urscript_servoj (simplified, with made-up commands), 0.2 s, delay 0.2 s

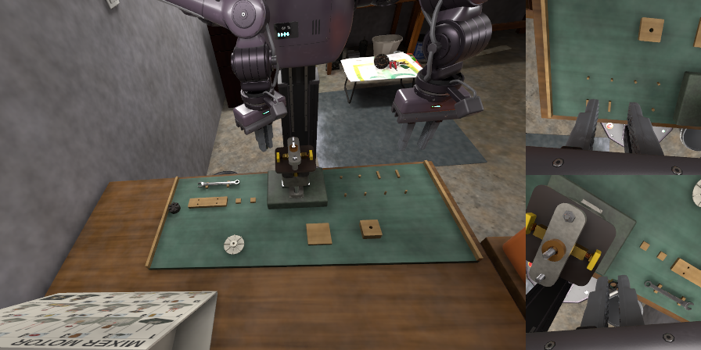R joints 122 29 -117 119 -67 19 -39, 400 -96 206, 0 0 -100, 60 -80 0, 9. L joints 130 46 -128 113 -72 22 -27, 451 226 230, 0 0 -100, 3 -100 0, 30. Torso joints 749. Base. Camera 879 -22 623, -66 -13 -74, -6 99 -13
right: servoj([2.1282, 0.5083, -2.0429, 2.0846, -1.1766, 0.3280, -0.6857])
right: rq_move(234)
left: servoj([2.2744, 0.7958, -2.2413, 1.9742, -1.2570, 0.3773, -0.4647])
left: rq_move(186)
set_torso([0.749])
set_base([0.000, 0.000, 0.0000])

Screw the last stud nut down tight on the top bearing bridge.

right: servoj([2.2303, 0.4440, -2.0321, 2.1019, -1.1419, 0.4317, -1.2028])
right: rq_move(239)
left: servoj([2.2717, 0.7956, -2.2424, 1.9740, -1.2545, 0.3746, -0.4642])
set_torso([0.750])
set_base([0.000, 0.000, -0.0001])
